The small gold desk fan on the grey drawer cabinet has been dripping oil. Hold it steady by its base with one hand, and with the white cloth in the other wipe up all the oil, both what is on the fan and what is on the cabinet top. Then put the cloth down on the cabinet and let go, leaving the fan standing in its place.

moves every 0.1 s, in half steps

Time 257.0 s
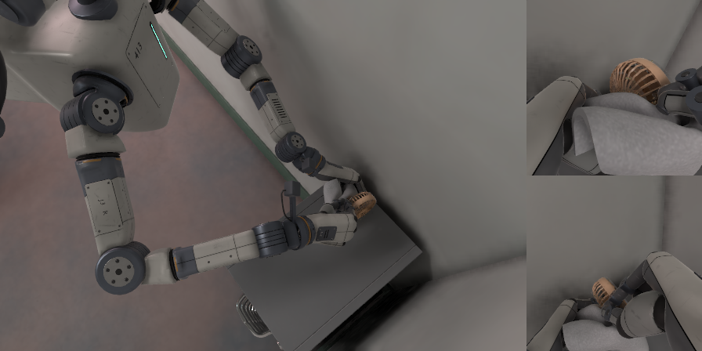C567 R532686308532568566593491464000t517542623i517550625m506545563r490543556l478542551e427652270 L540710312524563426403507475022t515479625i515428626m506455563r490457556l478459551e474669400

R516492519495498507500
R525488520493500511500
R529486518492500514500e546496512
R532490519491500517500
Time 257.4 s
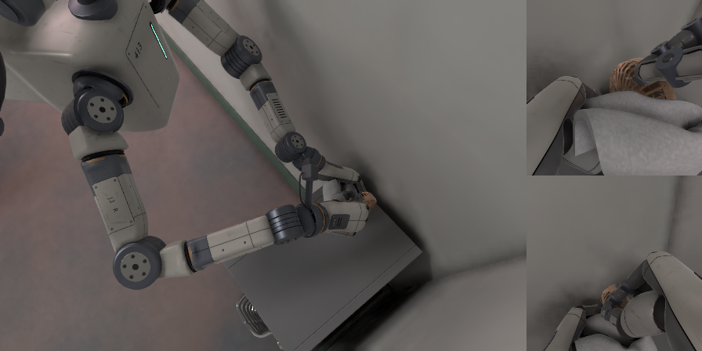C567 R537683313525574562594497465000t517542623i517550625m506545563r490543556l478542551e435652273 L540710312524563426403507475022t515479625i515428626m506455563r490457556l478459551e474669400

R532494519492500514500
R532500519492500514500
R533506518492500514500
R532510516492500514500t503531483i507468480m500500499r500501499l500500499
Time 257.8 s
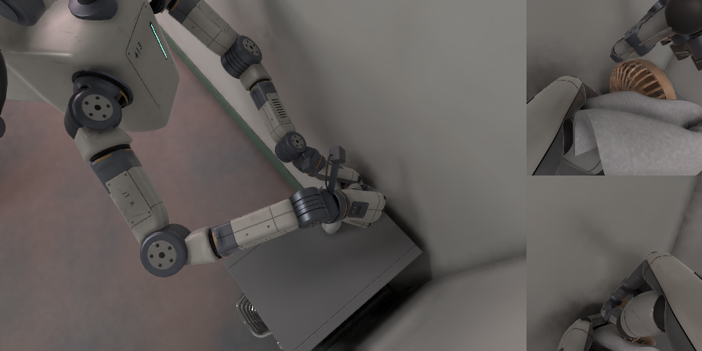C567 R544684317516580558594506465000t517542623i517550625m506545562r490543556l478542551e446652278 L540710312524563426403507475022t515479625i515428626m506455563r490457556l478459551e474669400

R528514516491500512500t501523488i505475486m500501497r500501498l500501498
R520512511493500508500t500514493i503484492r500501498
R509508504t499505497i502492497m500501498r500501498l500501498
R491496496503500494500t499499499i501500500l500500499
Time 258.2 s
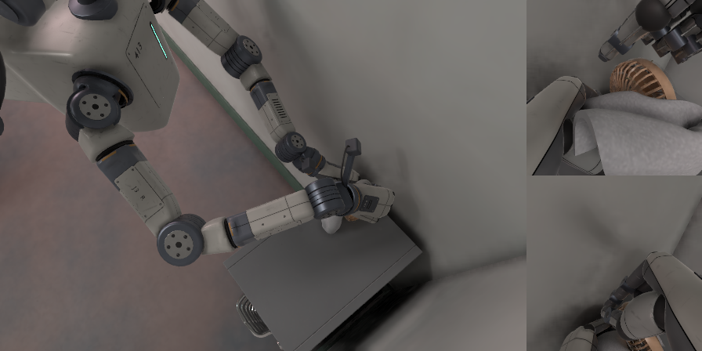C567 R547686318512583555593510465000t517541623i517551625m506546560r490544554l477543549e453652282 L540710312524563426403507475022t515479625i515428626m506455563r490457556l478459551e474669400

R475488489508500486500t499499499m500499503r500499502l501499502
R469486483510502485500m500498505r500498504l501498504
R475488480508500486500m500498506r500498505l501498505
R487492473506500490500t500514494i502486493m500499505r500499504
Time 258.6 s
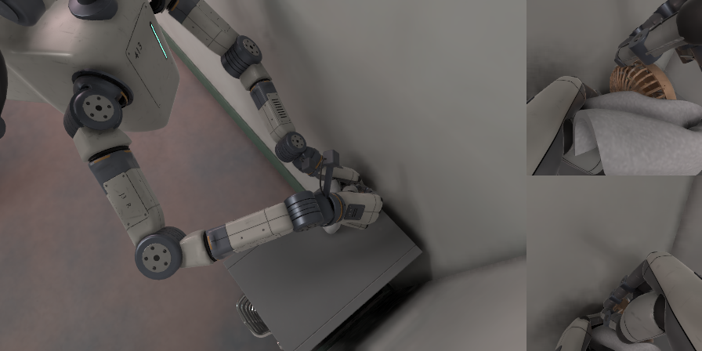C567 R542683315521577560594501465000t516539622i518551625m506544565r490542558l478541553e443653277 L540710312524563426403507475022t515479625i515428626m506455563r490457556l478459551e474669400

R501494469t499496501i499502501m500499510r500498509l501498508
R512496470502500499500
R520498470r500499505
R522500471500496500500t500498501l500500501
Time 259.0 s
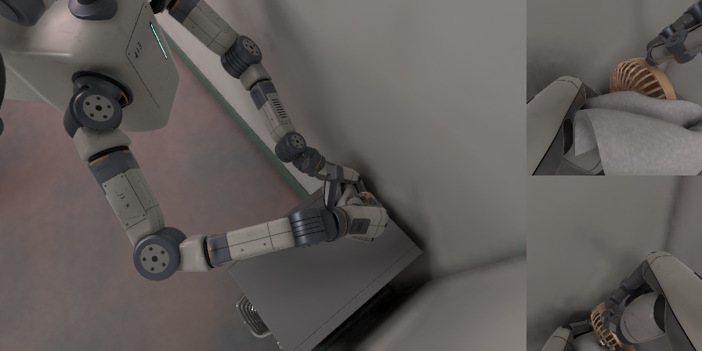C567 R545682308522576561594500466000t515535623i517554626m506543574r490540566l479539560e443652276 L540710312524563426403507475022t515479625i515428626m506455563r490457556l478459551e474669400

R523504473500492500500i500499500
R526506473500488500500t500499500i501496499
R526506473500486500500t500505498i501490497m500500499r500500499l500500499
R524502470500484500500t500507498i501490497m500500497r500500498l500500498
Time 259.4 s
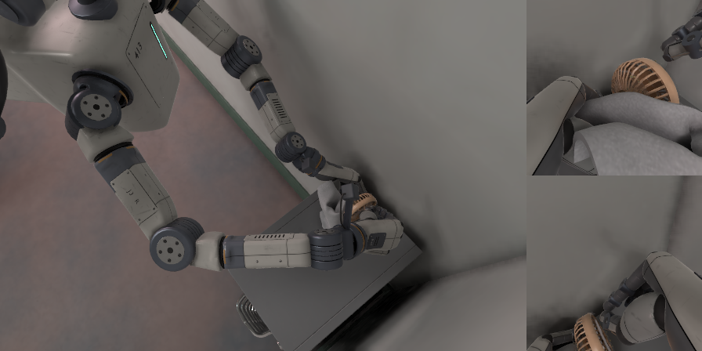C567 R549683303517576563596501473000t515536623i517549625m506543574r490540566l479539559e450652280 L540710312524563426403507475022t515479625i515428626m506455563r490457556l478459551e474669400

R519498468499486498500t499501501i499502501m500500501r500500501l501500500
R516498472497488499500m500500501r500500501l500500501
R514498476498490501500t500502500l500500501
R510498481500492500500t500504500
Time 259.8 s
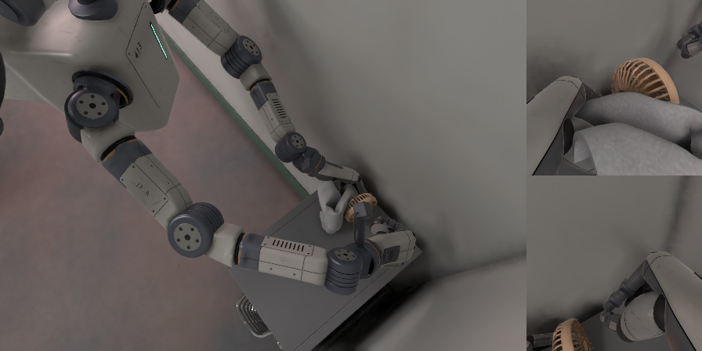C567 R553683297510576564599501483000t515536624i517550625m506543574r490540566l478539560e459648286 L540710312524563426403507475022t515479625i515428626m506455563r490457556l478459551e474669400

R505498485
R505498493499498498500t500504500i500501500
Rt500505500
Rt501505499i501495499m500500499r500500499l501500499
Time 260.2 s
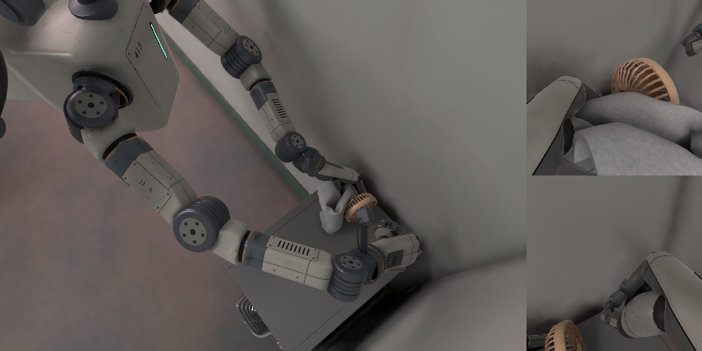C567 R554682295510576564599500486000t515538625i517550625m506543574r490540566l478539560e462646288 L540710312524563426403507475022t515479625i515428626m506455563r490457556l478459551e474669400

Rt501504499i500499500m500500498r500500498
Rm500500499r500500499
Rt501506498i501495498m500500498r500501498l500501498
Rm500500497r500501498
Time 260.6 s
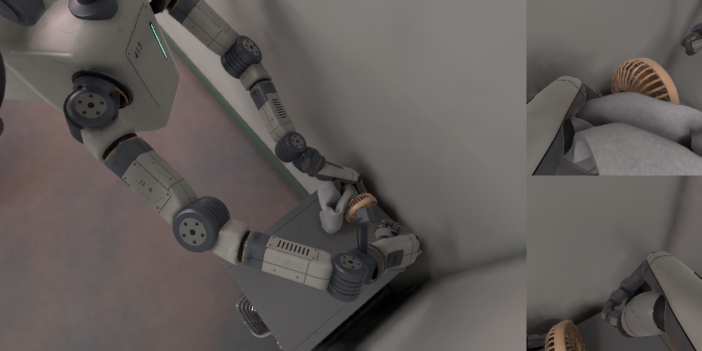C567 R554683295510576564599500485000t515540624i517551625m506543572r490541564l479540558e462646288 L540710312524563426403507475022t515479625i515428626m506455563r490457556l478459551e474669400

R496500498r500500498l500500498
R481494488501502502500t500496500i499504501m500500499l500499500
R464486477503504501500t500481501i498521502m500500503r500500502l500500501
R445480465504508500500t500471500i498530501m500500504r500500502l500500502
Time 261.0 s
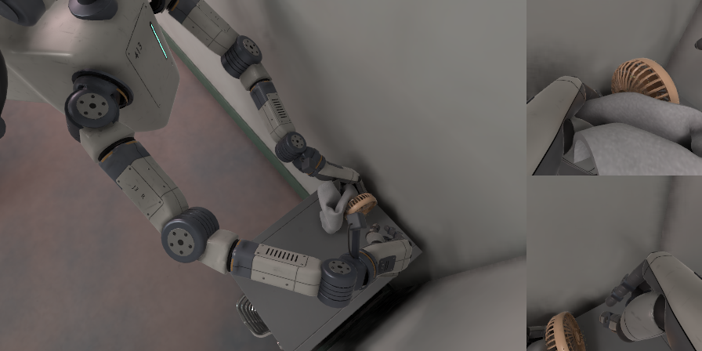C567 R548681291511576564599500483008t515530625i516563627m506543572r490540564l479539557e457648284 L540710312524563426403507475022t515479625i515428626m506455563r490457556l478459551e474669400

R433478460504508500500t500475500i499527499r500500502
R426486464504508500500m500500502r500500502l500500502e411498447
R422496474506508499500i500505499
R427504482507506500500
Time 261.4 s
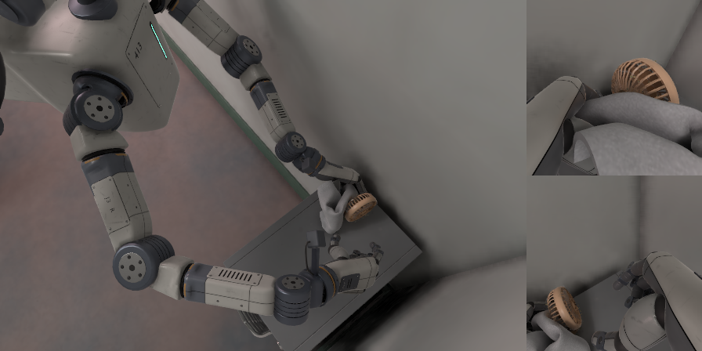C567 R532678284516573566597500476038t515510625i515583626m506543574r490540566l478539560e437648272 L540710312524563426403507475022t515479625i515428626m506455563r490457556l478459551e474669400

R440508489507504500500
R452510493506504499500
R464508493
R482502497
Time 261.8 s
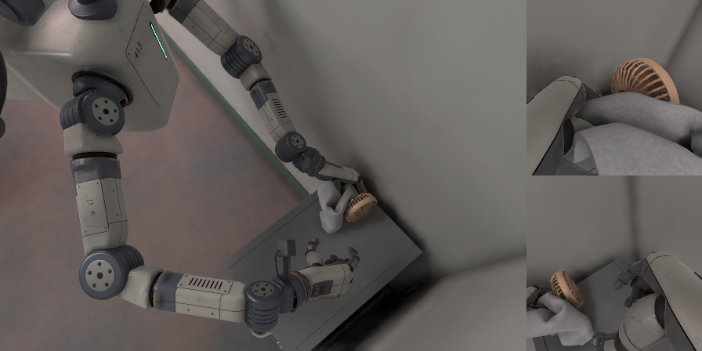C567 R523680282518571568596501474038t515510625i515583626m506543574r490540566l478539560e425646268 L540710312524563426403507475022t515479625i515428626m506455563r490457556l478459551e474669400

R495500499500500500500
hold
hold
hold
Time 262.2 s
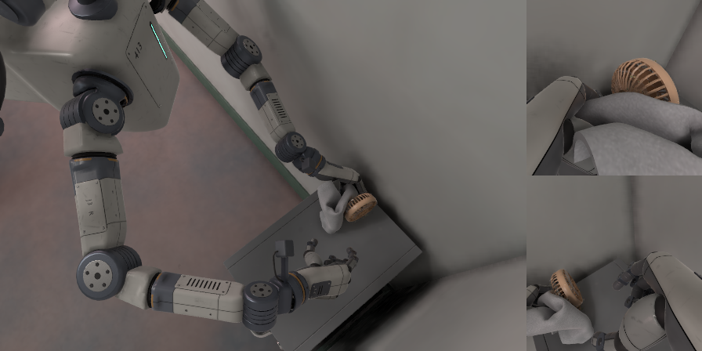C567 R522680282518571568596500474038t515510625i515583626m506543574r490540566l478539560e424646268 L540710312524563426403507475022t515479625i515428626m506455563r490457556l478459551e474669400

hold
R497506518500510500500t500502500
R495510535500518500500t501511499i501491499m500500499r500500499l500500499
R492512546500522500500t500502500i500497500m500501500r499500500l501500500
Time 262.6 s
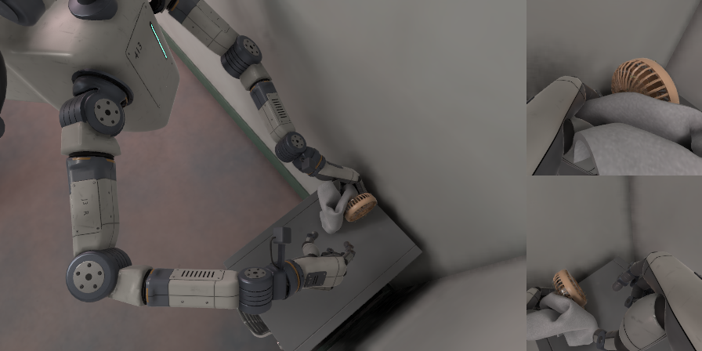C567 R522681287524571566594500465030t515516624i516579625m506543574r490540566l478539559e421644267 L540710312524563426403507475022t515479625i515428626m506455563r490457556l478459551e474669400

R491512549500526500500t501512499i501489499m500500499r500500499l501500499
R492514553500524500500t500496500i500503500m500500501r500500501l500499500
R497516555503522501500
R502520555503520501500i499506500l500500501
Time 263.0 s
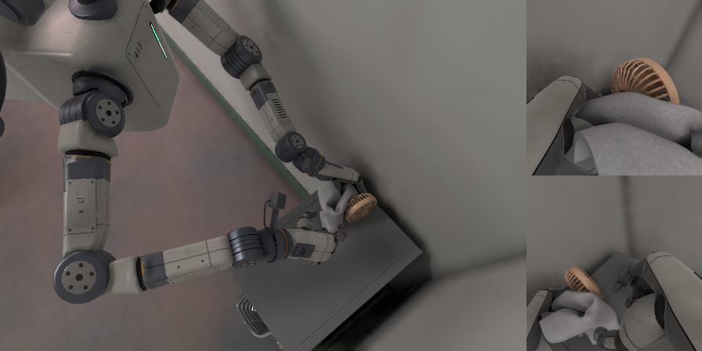C567 R521684298534571562587501451030t515515624i516579625m506543575r490540566l479539559e417640266 L540710312524563426403507475022t515479625i515428626m506455563r490457556l478459551e474669400

R510526545502512499500e511548515
R517532534
R517534525500502500500m500500499r500500499
R514524520
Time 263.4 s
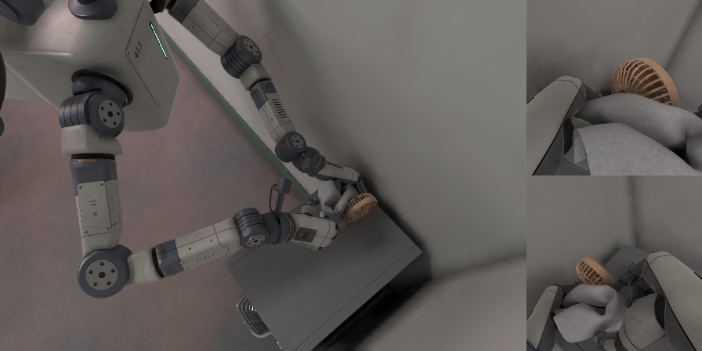C567 R524691306538570560584500446034t515513624i515581625m506544574r490540566l479539560e420650269 L540710312524563426403507475022t515479625i515428626m506455563r490457556l478459551e474669400

R509514511
hold
hold
hold
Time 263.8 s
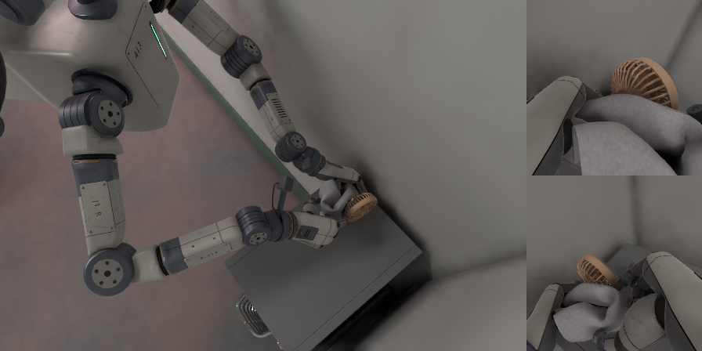C567 R525692307538570560584500446034t515512624i515580625m506543574r490540566l479539560e421653270 L540710312524563426403507475022t515479624i515428626m506455563r490457556l478459551e474668400

hold
Ri500502500
hold
Rt500505500i500496500
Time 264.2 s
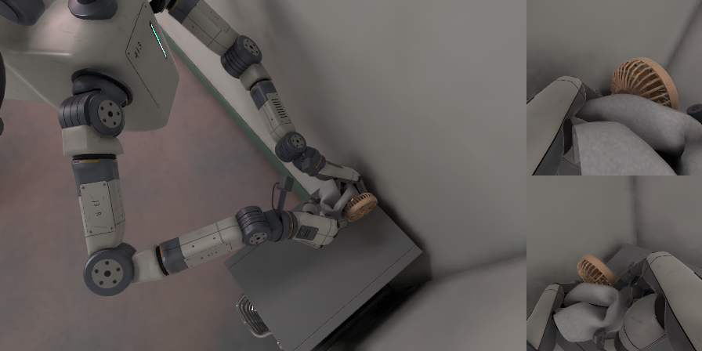C567 R525692307538570560584500446034t515513624i515580625m506543574r490540566l479539560e421653270 L540710312524563426403507475022t515479624i515428626m506455563r490457556l478459551e474669400

hold
R498500501t500505500i500495500 L499500498
Rt500504500i500496500
R500500500t500504500i500496500
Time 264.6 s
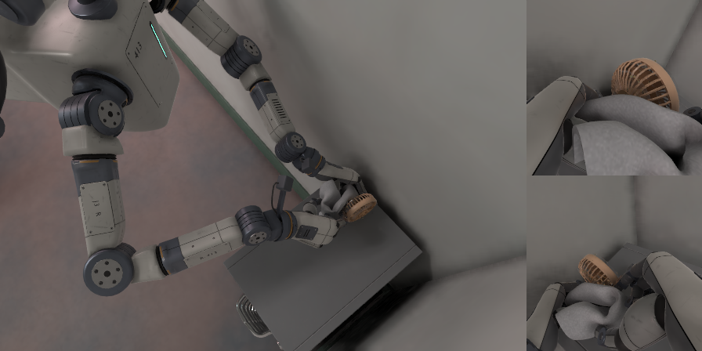C567 R525692307538570560584500446026t515518624i515575625m506543574r490540566l479539560e421653270 L540710311524563426403507475022t515479624i515428626m506455563r490457556l478459551e474669400

Rt500504500i500496500
Rt500504500i500496500
Rt500504500i500496500
Rt500504500i500496500
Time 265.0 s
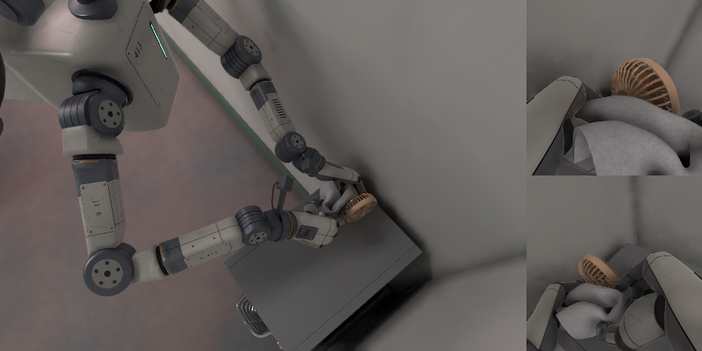C567 R525692307538570560584500446018t516523624i515570625m506543574r490540566l479539560e421653270 L540710312524563426403507475022t515479624i515428626m506455563r490457556l478459551e474669400

Rt500504500i500496500
Rt500504500i500496500
Rt500504500i500496500
Rt499504500i500496500
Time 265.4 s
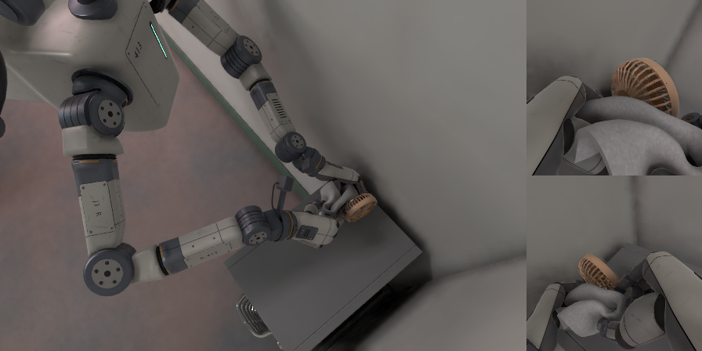C567 R525692307538570560584500446012t516528624i515566625m506543574r490540566l479539560e421653270 L540710312524563426403507475022t515479624i515428626m506455563r490457556l478459551e474668400

Rt499504500i500496500
Rt499504500i500495500
Rt500504500i500495500
Rt500505500i500495500
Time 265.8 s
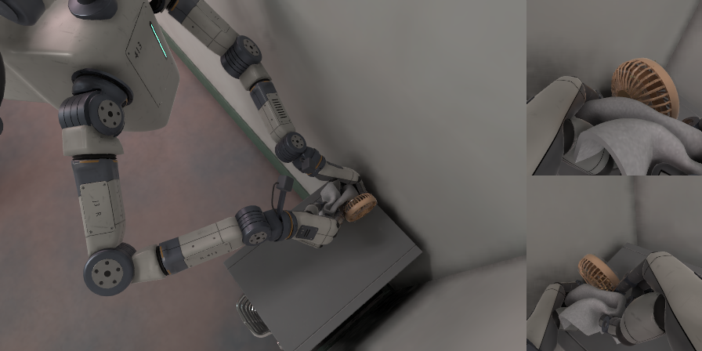C567 R525692307538570560584500446005t515532625i515561626m506543574r490540566l479539560e421653270 L540710312524563426403507475022t515479624i515428626m506455563r490457556l478459551e474668400

Rt500505500i501494500
Rt500505500i501494500
Rt500506500i501493500
Rt500507499i501492499
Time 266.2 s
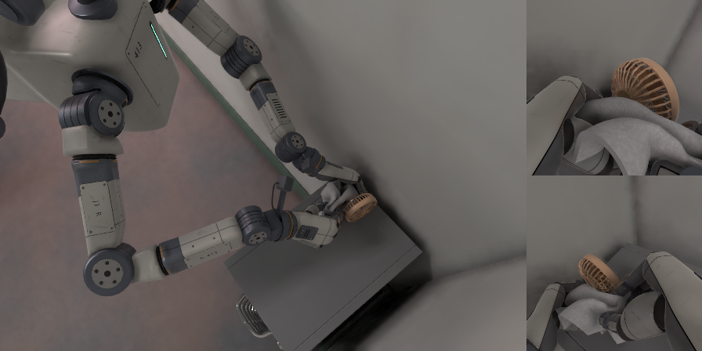C567 R525692307538570560584500446002t515534626i516558627m506543574r490540566l479539560e421653270 L540710312524563426403507475022t515479624i515428626m506455563r490457556l478459551e474668400

Rt500509499i501490498
Rt501513496i502486496l500500499
Rt502529489i505471488m500500498r500500498l500500497
Rt505542479i509459477m500500497r500500497
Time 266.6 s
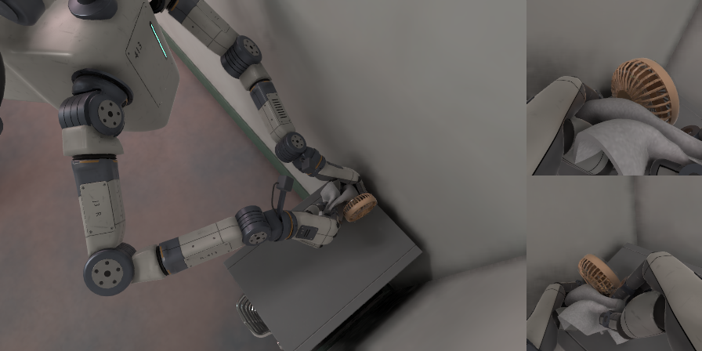C567 R525692307538570560584500446000t515534626i516554626m506543573r490540565l478539558e421653270 L540710312524563426403507475022t515479624i515428626m506455563r490457556l478459551e474668400

Rt505545476i509458474m500500497r500500497l501501497
Rm500500497r500500497l501501497
Rm500500497r500500497
Rt505543477m500500497r500500497l500500498
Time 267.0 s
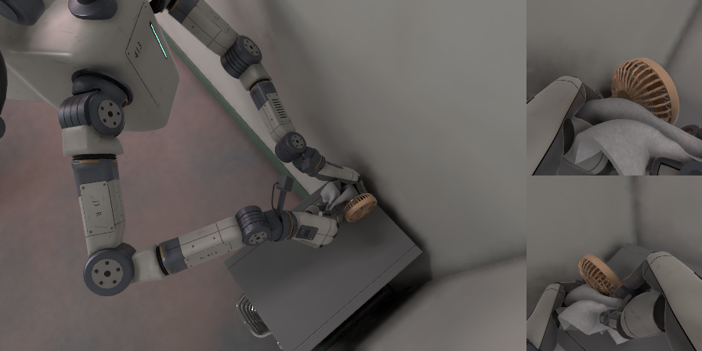C567 R525692307538570560584501446000t515536626i516554626m506544569r490540561l479540555e421653270 L540710312524563426403507475022t515479624i515428626m506455563r490457556l478459551e474668400

Rm500500497r500500497l500500498
Rm500500497l500500498
Rm500500497r500501497l500501498
Rm500500497l500501498
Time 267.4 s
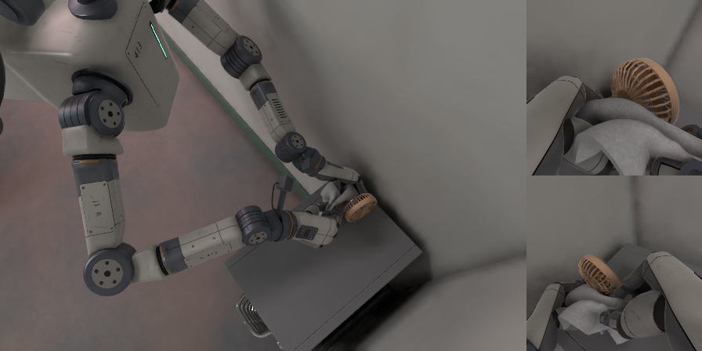C567 R525692307538570560584500446000t515536625i516554626m506544565r490541558l478541552e421653270 L540710312524563426403507475022t515479624i515428626m506455563r490457556l478459551e474668400

Rm500501498
Rm500501498r499501499l500501499
Rm500501499
Rr499502499
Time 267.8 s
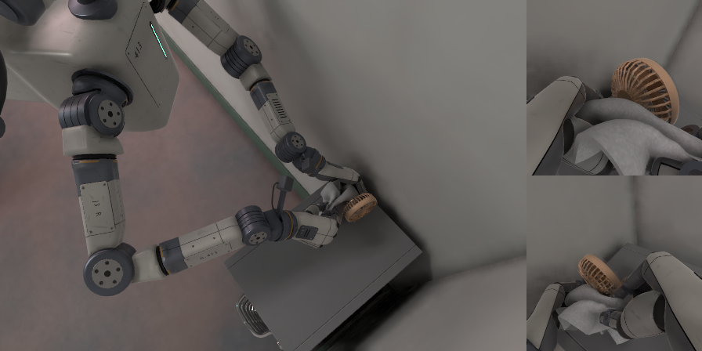C567 R525692307538570560584500446000t515536625i516554626m506545563r490542556l478542551e421653270 L540710312524563426403507475022t515479624i515428626m506455563r490457556l478459551e474668400

hold
R500502500499500498500
R499506503502504496500
R500512507506508494500
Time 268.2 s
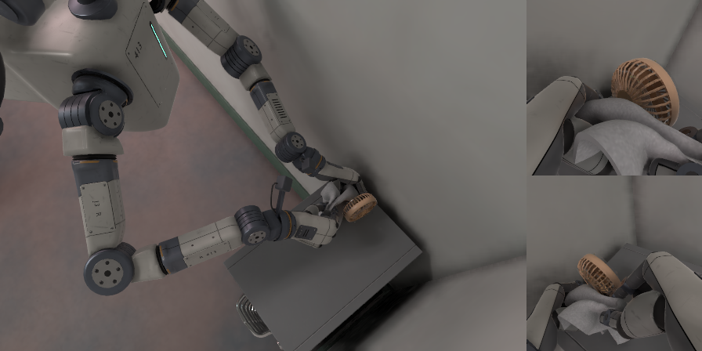C567 R525693308541569560583500444000t515536625i516554626m506545563r490543556l478542551e421654270 L540710312524563426403507475022t515479624i515428626m506455563r490457556l478459551e474668400

R499518510509512492500
R499522510513516490500
R501526509511514491500
R501524506506510494500
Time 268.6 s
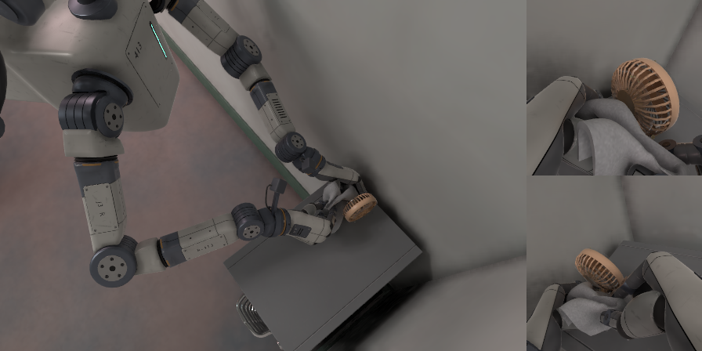C567 R525697310551561561577499436000t515536625i516555626m506545563r490543556l478542551e417662275 L540710312524563426403507475022t515479624i515428626m506455563r490457556l478459551e474668400

R500522504503504498500
R499520503
R501520502
R501518502
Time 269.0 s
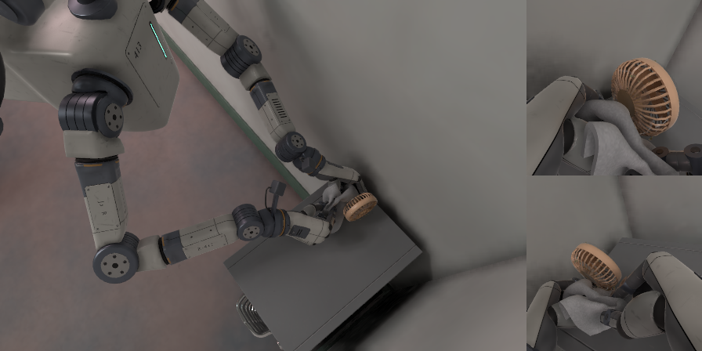C567 R525700310552560561577499436000t515536625i516555626m506545563r490543556l478542551e417665277 L540710312524563426403507475022t514479624i515428626m506455563r490457556l478459551e474669400

hold
hold
R499510503
hold
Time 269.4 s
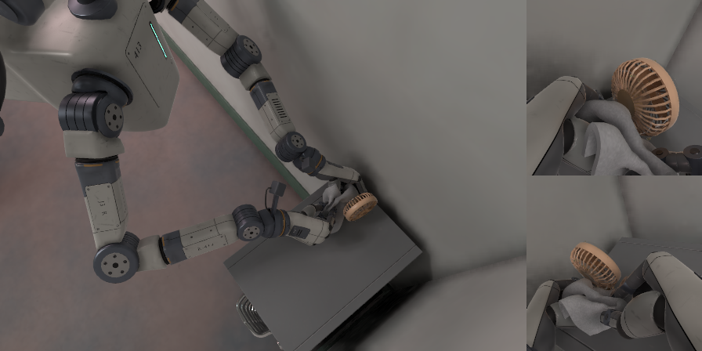C567 R525700310552560561577499436000t515536625i516555626m506545563r490543556l478542551e417666277 L540710312524563426403507475022t514479624i515428626m506455563r490457556l478459551e474669400

hold
hold
hold
hold
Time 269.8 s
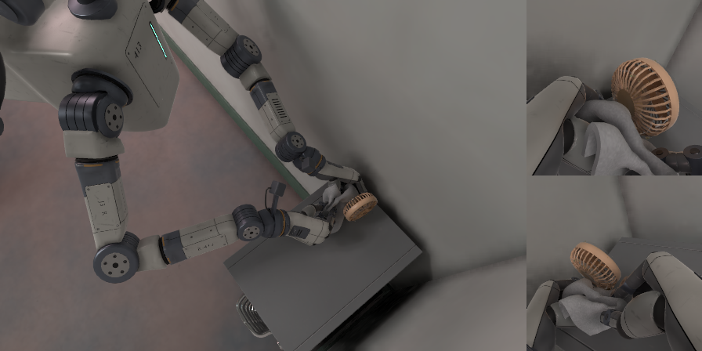C567 R525700310552560561577499436000t515536625i516555626m506545563r490543556l478542551e417666277 L540710312524563426403507475022t514479624i515428626m506455563r490457556l478459551e474669400

hold
hold
R500508496499502503500
R501506490
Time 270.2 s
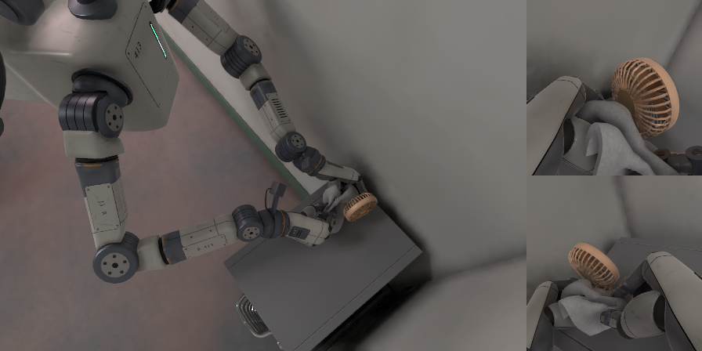C567 R525700309552560560576500435000t515536625i516555626m506545563r490543556l478542551e416666277 L540710312524563426403507475022t514479624i515428626m506455563r490457556l478459551e474669400

R502500499
R502494508
R502490503501500502500
R502484496
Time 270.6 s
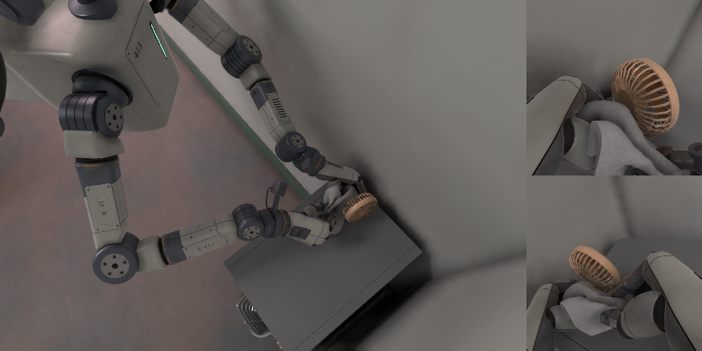C567 R526699309552561560576501435000t515536625i516555626m506545563r490543556l478542551e417665277 L540710312524563426403507475022t514479624i515428626m506455563r490457556l478459551e474669400

R502478496496494505500
R505474501489490509500
R507470505486488508500
R508470507486486508500
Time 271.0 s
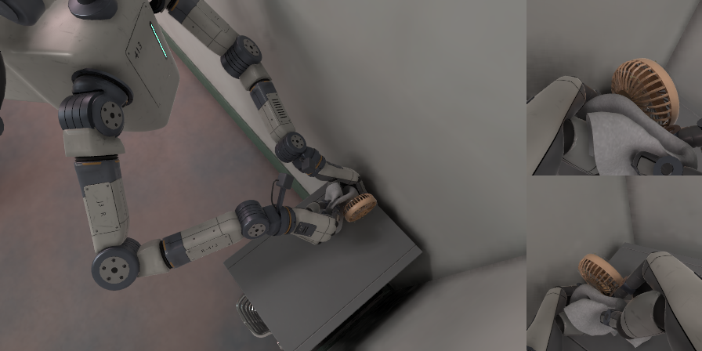C567 R526694309545567559580500439000t515536625i516555626m506545563r490543556l478542551e420659273 L540710311524563426403507475022t515479624i515428626m506455563r490457556l478459551e474669400

R513472506486486508500
R516474507483488507500
R517474509483488507500
R519476512485488506500
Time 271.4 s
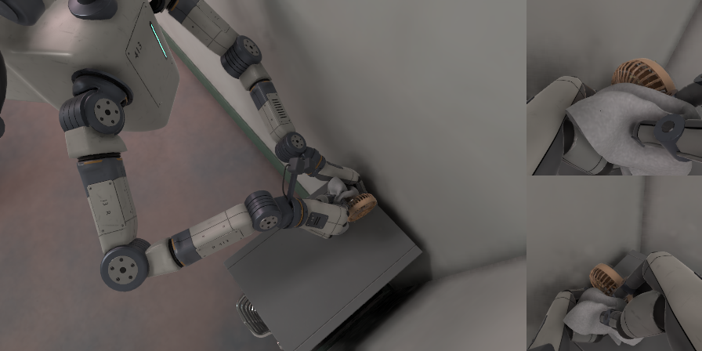C567 R530688311534577554586498448000t516536625i516555626m506545563r490543556l478542551e427655272 L540710312524563426403507475022t515479624i515428626m506455563r490457556l478459551e474668400

R521480513485486506500
R522482515484486505500
R522482515484488505500
R522486515487488505500
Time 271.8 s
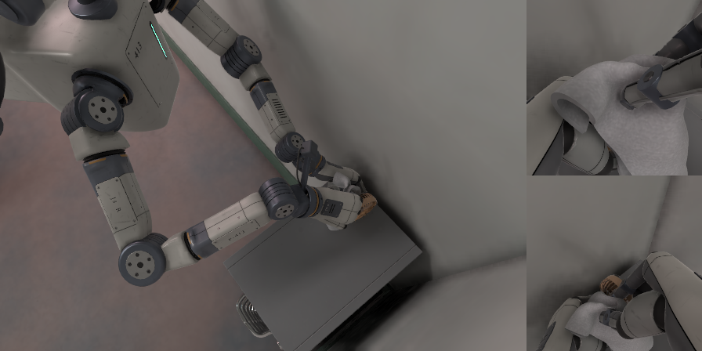C567 R534684314526584547590496457000t516536625i516554626m506545563r490543556l478542551e436655274 L540710312524563426403507475022t515479624i515428626m506455563r490457556l478459551e474668400

R524490514489492504500
R525496515492496502500
R524498514494496501500
R520500511495496503500
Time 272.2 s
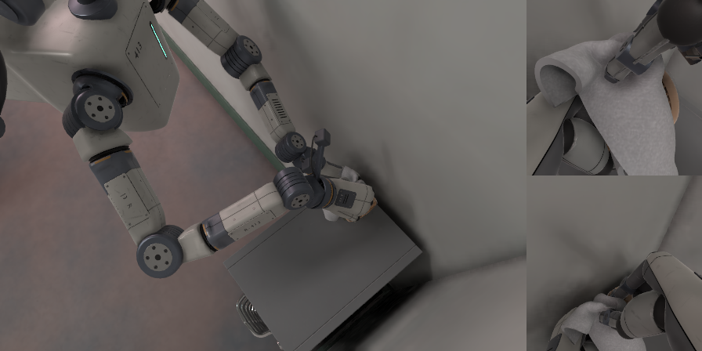C567 R539683317522587543592496461000t516536625i516554626m506545563r490543556l478542551e443655278 L540710312524563426403507475022t515479624i515428626m506455563r490457556l478459551e474668400

R517498509497498502500
R511498507497498502500
hold
R503498501
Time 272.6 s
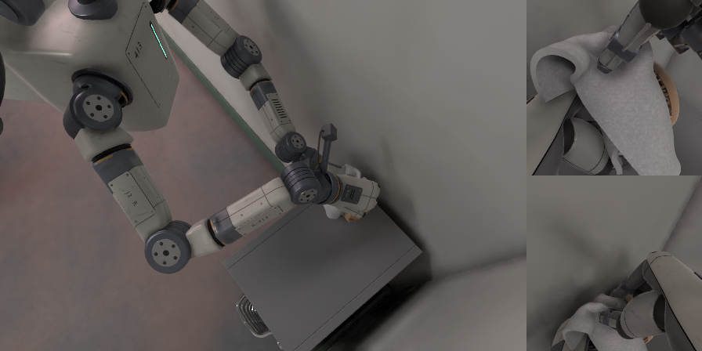C567 R541683318520589542593497462000t516536625i516554626m506545563r490543556l478542551e446655280 L540710312524563426403507475022t515479624i515428626m506455563r490457556l478459551e474668400

hold
R500500500
hold
hold
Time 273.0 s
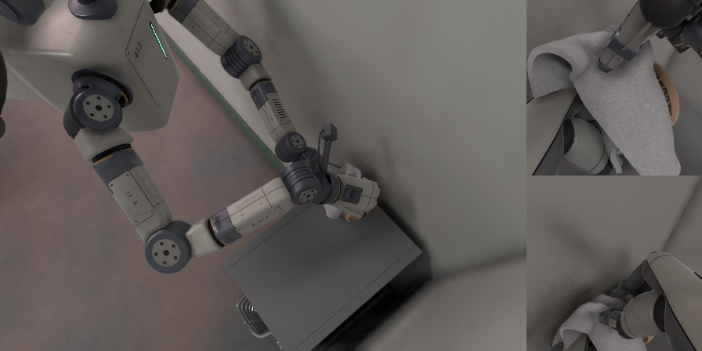C567 R541683318520589542593497462000t516536625i516554626m506545563r490543556l478542551e447655280 L540710312524563426403507475022t515479624i515428626m506455563r490457556l478459551e474668400

hold
hold
hold
hold
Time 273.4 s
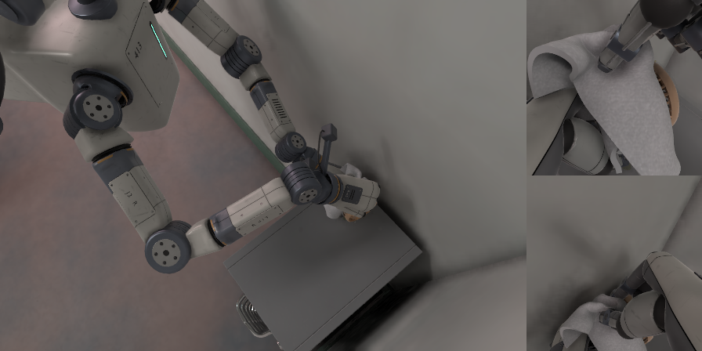C567 R541683318520589542593497462000t516536625i516554626m506545563r490543556l478542551e447655280 L540710312524563426403507475022t515479624i515428626m506455563r490457556l478459551e474668400

hold
R495502499494494494500
R487502494491488489500
R482504492486484485500e468492477
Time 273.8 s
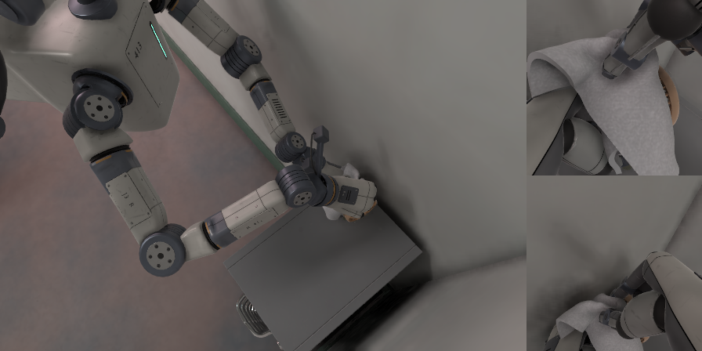C567 R540683317522589540594491467000t516536625i516554626m506545563r490543556l478542551e444655278 L540710312524563426403507475022t515479624i515428626m506455563r490457556l478459551e474668400

R479504491485480483500
R483504494483478482500
R491506501483478482500
R505506509482476485500
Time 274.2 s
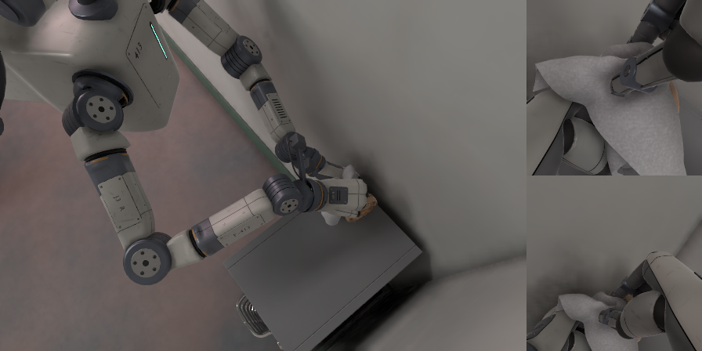C567 R537685316529590531596474486000t517536625i516555626m506545563r490543556l478542551e438653275 L540710312524563426403507475022t515479624i515428626m506455563r490457556l478459551e474669400

R517506513480476489500
R522504517480476489500
R519504517481478488500
R504506507485484490500
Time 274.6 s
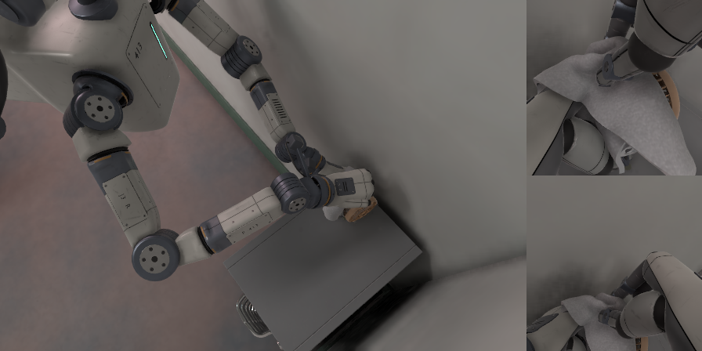C567 R541686319532592524594466505000t518536625i516555626m506545563r490543556l478542551e441654276 L540710312524563426403507475022t515479624i515428626m506455563r490457556l478459551e474669400

R488506495490490494500
R475508489
R471508487t503542477
R474508487
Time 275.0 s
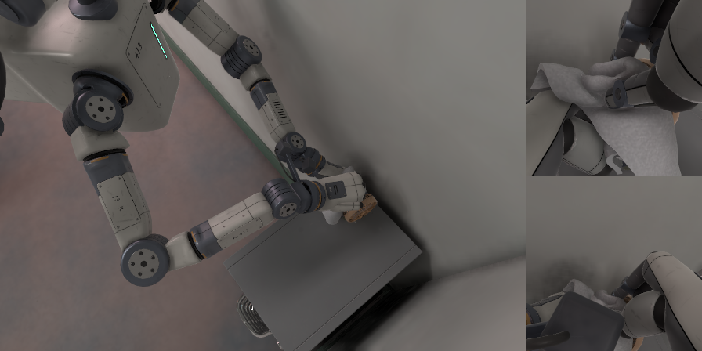C567 R536687317533592521593464511000t518536625i516555626m506545563r490543556l478542551e437652274 L540710312524563426403507475022t515479624i515428626m506455563r490457556l478459551e474669400

R481510490
R501510502
R519506512
R525504515
